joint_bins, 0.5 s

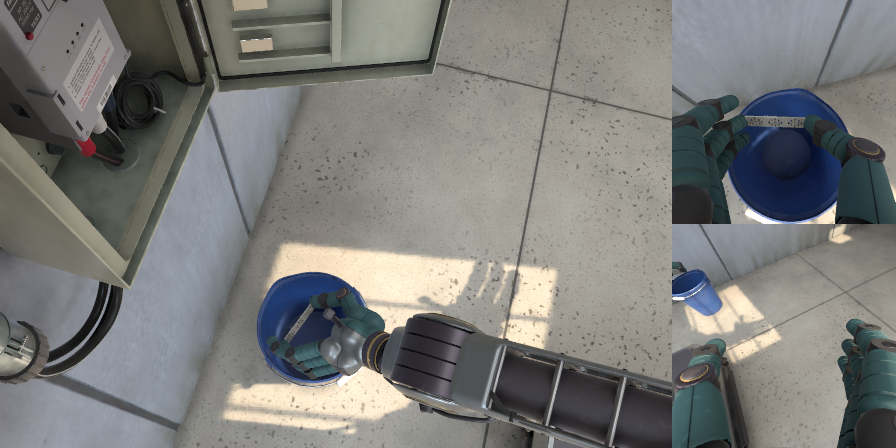R joints 59 93 33 90 -2 15 -27, 615 -63 501, 29 76 -58, 89 -44 -13, 202, tips 0 -119 232, 37 116 235, 0 116 235, -37 116 235. L joints 84 92 8 74 -7 -55 77, 241 875 336, 23 74 -63, 95 -30 0, 97, tips 0 49 231, 37 -88 235, 0 -77 236, -37 -77 235. Torso joints 69. Camera -97 719 1822, 37 10 -92, 28 -96 1

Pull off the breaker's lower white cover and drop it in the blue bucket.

128 128 128 128 128 128 128 255 128 128 128 128 128 128 128 128 128 128 128 128 128 125 128 132 128 127 128 128 128 147 132 128 127 128 128 102 130 128 127 128 128
